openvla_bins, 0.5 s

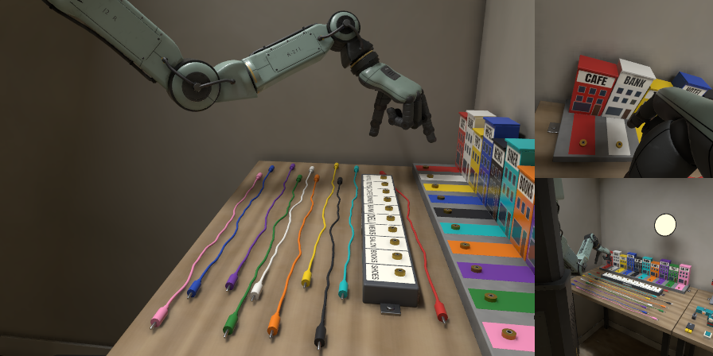R 301 -101 1116, 14 89 43, 80 15 -58, 80, tips 19 -11 148, 20 123 149, 8 53 90, -13 49 80. Base. Camera 330, -1 -96 -28

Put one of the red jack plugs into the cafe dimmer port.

123 143 133 131 115 123 116 128 141 127 128 119 129 128 128 128 128 128 128 128 128 128
